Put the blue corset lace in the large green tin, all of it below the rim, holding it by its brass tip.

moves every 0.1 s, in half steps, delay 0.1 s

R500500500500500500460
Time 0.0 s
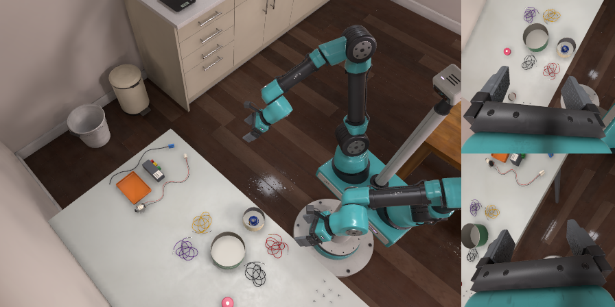C559 R516812465434575496509513599094 L560792345433574509542527587094

R501506489499500499460
R504516472497498494460
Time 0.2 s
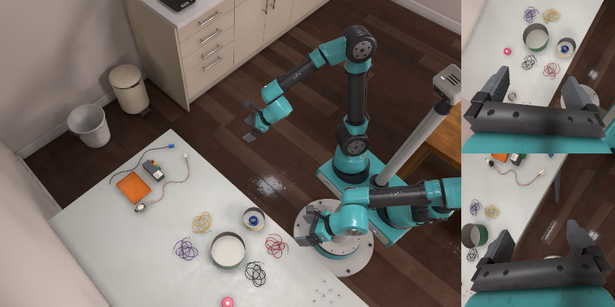C559 R516813463435576496509513599080 L560792345433574509542527587094

R507528451496496490461
R510538434495496488500
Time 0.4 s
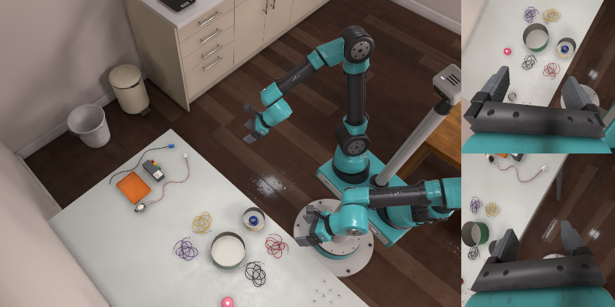C559 R516815459437578494508514599067 L560792345433574509542527587094

R514546420494496487500
R516550416495496486500
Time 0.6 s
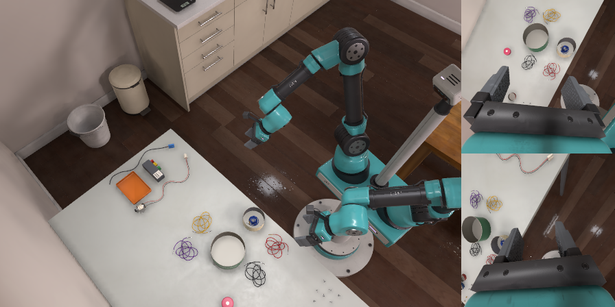C559 R518821448442581491507516598045 L560792345433574509542527587094

R516552416497496484500
R516550413498496486500
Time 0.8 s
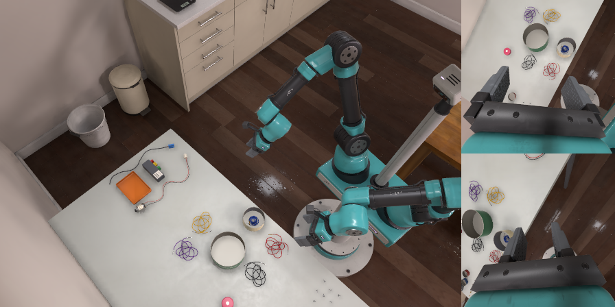C559 R520827439448584489507517598046 L560792345433574509542527587094

R514548414499498487500
R513550416502498487500
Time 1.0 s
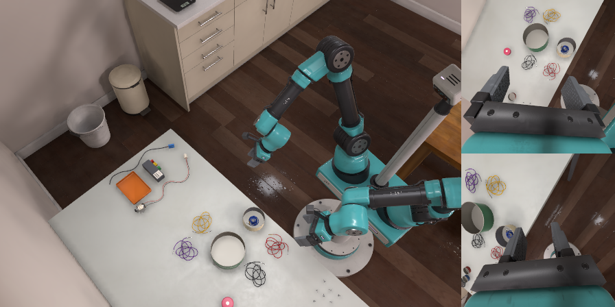C559 R521831432451586489507517598046 L560792345433574509542527587094

R514550417505498490500
R514550417505500493500
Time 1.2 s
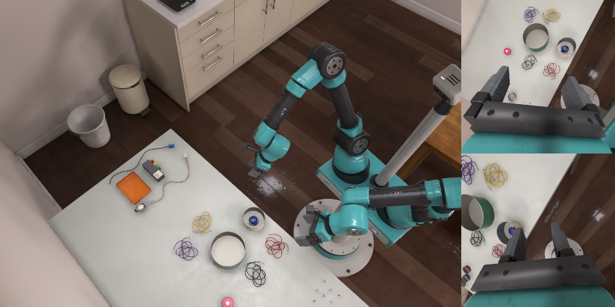C559 R523837423454588490507514599046 L560792345433574509542527587094

R513548416506502495500
R513550416507502496500
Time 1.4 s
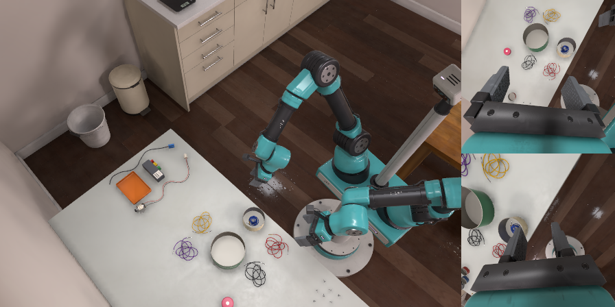C559 R524842413456590493508512599046 L560792345433574509542527587094

R513550419507502499500
R514552420507504502500
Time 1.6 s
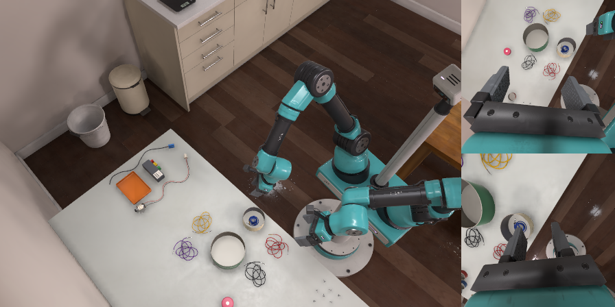C559 R526849402457590496509508599046 L560792345433574509542527587094

R511550423508504503500
R511546428508506506500
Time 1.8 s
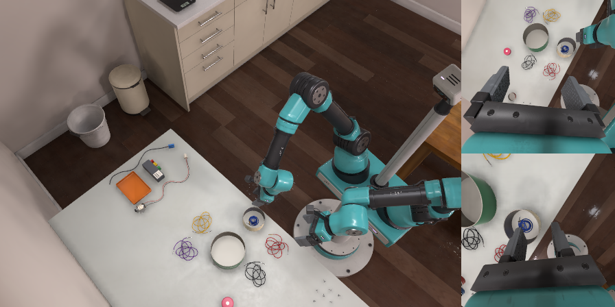C559 R527855394455589500511505599046 L560792345433574509542527587094

R509538441509508510500
R505528455511510515500
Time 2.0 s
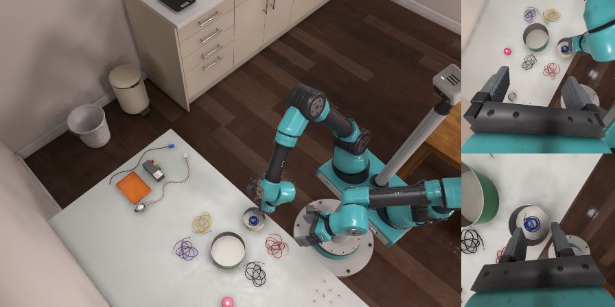C559 R528859388451587505514502599046 L560792345433574509542527587094

R503518473506508513500
R501508489504504507500
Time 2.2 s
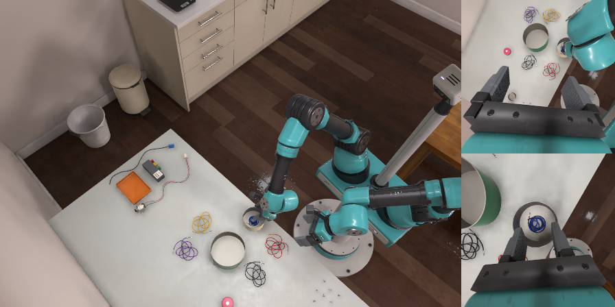C559 R528860386448585508517501599046 L560792345433574509542527587094

hold
hold
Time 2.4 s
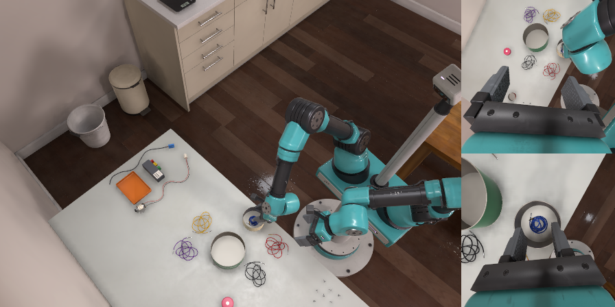C559 R528860386447585509517500598046 L560792345433574509542527587094

R500500500499502499460
R497504500495510488460
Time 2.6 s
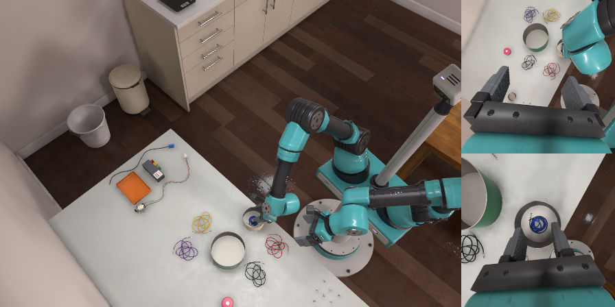C559 R528860386449585510519500598036 L560792345433574509542527587094

R494508503491518475460
R491512502489524470500
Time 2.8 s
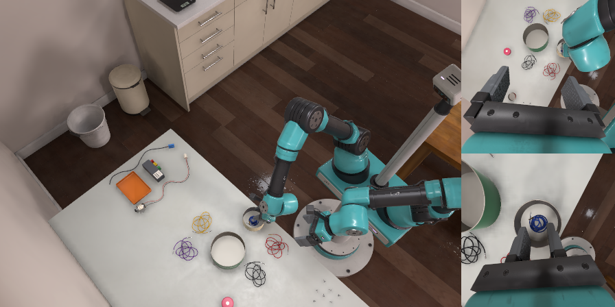C559 R527861386456589510525501597023 L560792345433574509542527587094

R492516500487526468500
R490516498486526467500
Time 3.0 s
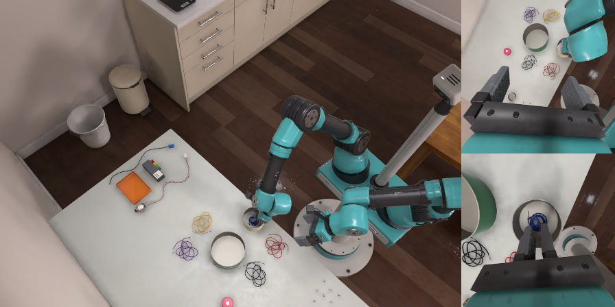C559 R526863386471595509537502593000 L560792345433574509542527587094

R490514498486526467500
R492516497486526467500
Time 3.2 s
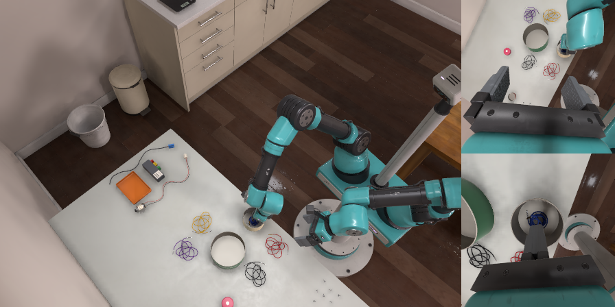C559 R526864386481598508544502590000 L560792345433574509542527587094

R492522497487524471500
R494540500491516481500
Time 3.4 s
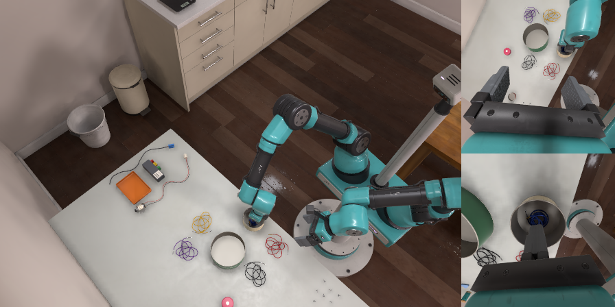C559 R525866385492600504552500585000 L560792345433574509542527587094

R500556500
R500552500
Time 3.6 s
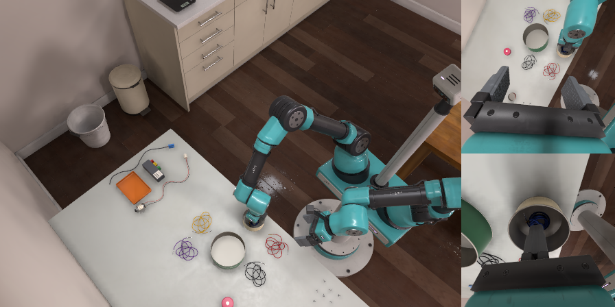C559 R525872385496600503555500584000 L560792345433574509542527587094

R501540501499500499500
R510522508
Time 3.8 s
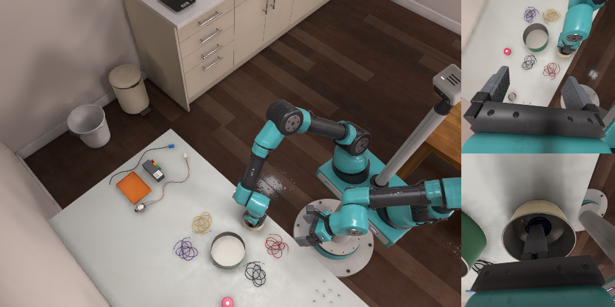C559 R525877385496600503555500584000 L560792345433574509542527587094

R518506514
R522506518
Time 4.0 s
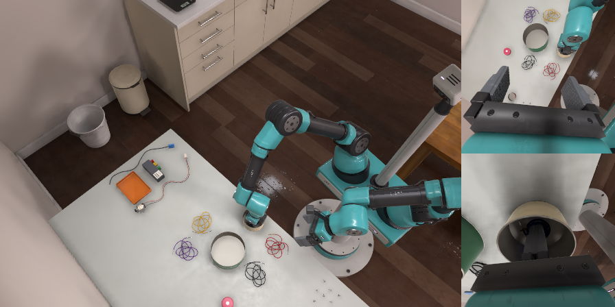C559 R526877386496600502555500584000 L560792345433574509542527587094

R520502517
R511480509
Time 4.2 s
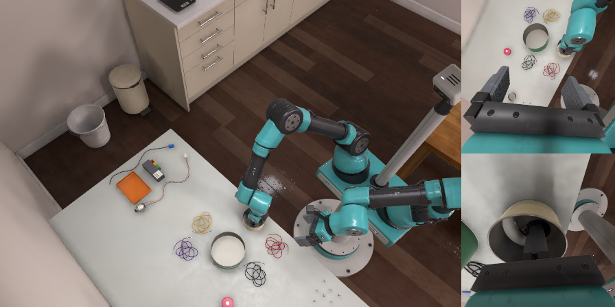C559 R528877388496600502555500584000 L560792345433574509542527587094

R499458499500496500511
R493452495499476501500
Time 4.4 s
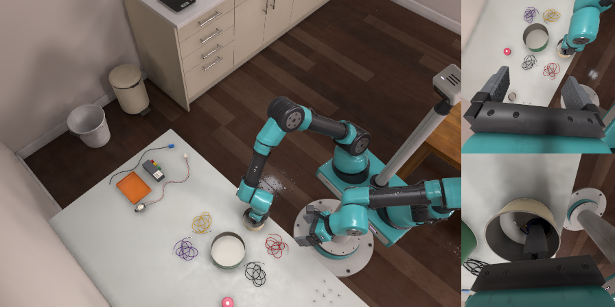C559 R528872388496600502554501584000 L560792345433574509542527587094

R492460497499454501500
R492476500497438503500
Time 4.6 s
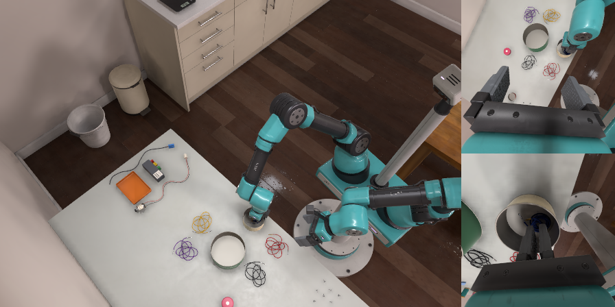C559 R527867388495600500533502594011 L560792345433574509542527587094

R493490498494428503500
R494496500494424503500
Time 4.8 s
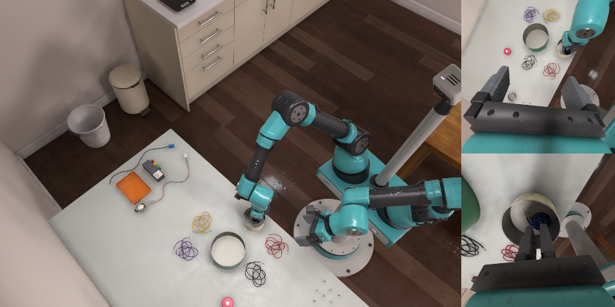C559 R526867388494600496505504600011 L560792345433574509542527587094

R494496500493422504500
R494496500493422504500
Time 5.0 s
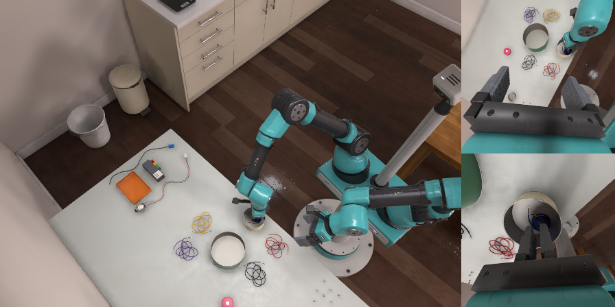C559 R526866387494600493483506598011 L560792345433574509542527587094

R494496500494422503500
R494496500494422503500
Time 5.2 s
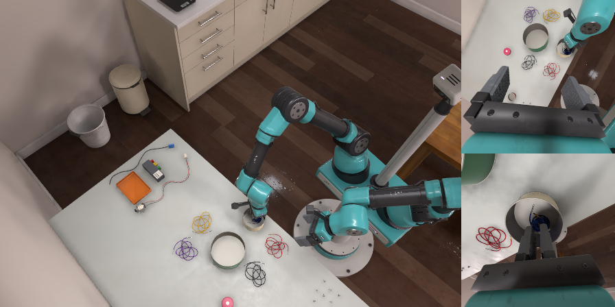C559 R525866387496599489455508589011 L560792345433574509542527587094

R496494501494422503500
R496496501494430503500
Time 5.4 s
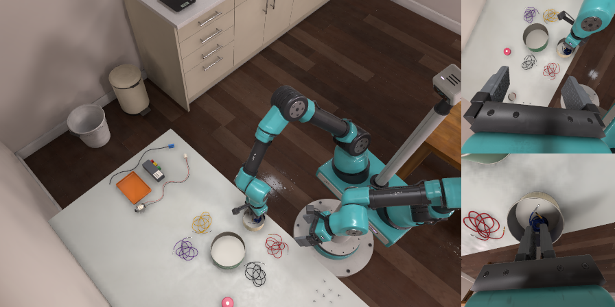C559 R525865388498599486431509572011 L560792345433574509542527587094

R497498500494444503500
R499498499496466501500
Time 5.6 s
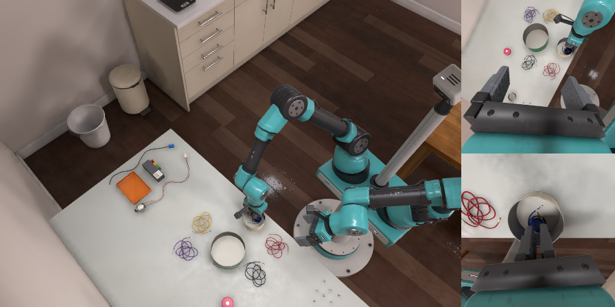C559 R525865388501599484415510552011 L560792345433574509542527587094

R500498500
hold
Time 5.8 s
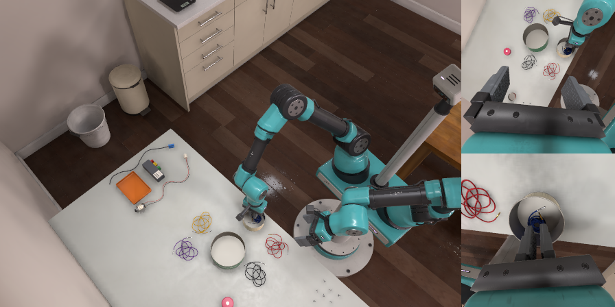C559 R525865388501599483414510551011 L560792345433574509542527587094

hold
R497504494503494500500
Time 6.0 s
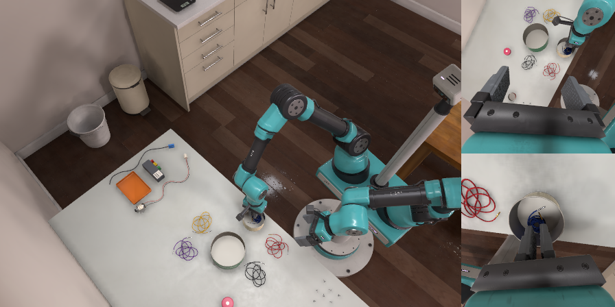C559 R524865388501599483414510551011 L560792345433574509542527587094

R494506487504486502500
R492506483504484502500
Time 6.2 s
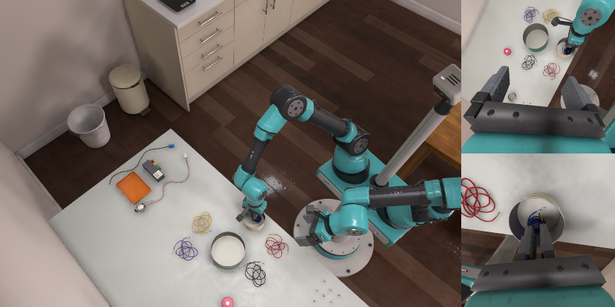C559 R524865386502599485412509546011 L560792345433574509542527587094

R492506483504484502500
R494508481506482500500
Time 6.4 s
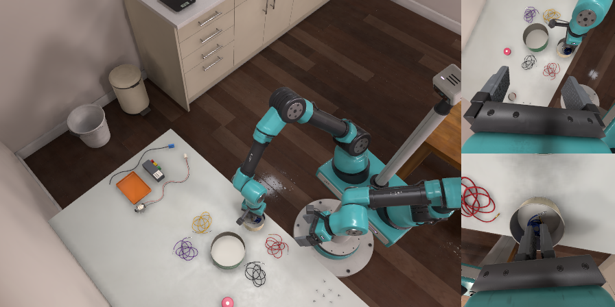C559 R523866384502599487408507539011 L560792345433574509542527587094

R494512484506484500500
R496528490504490502500
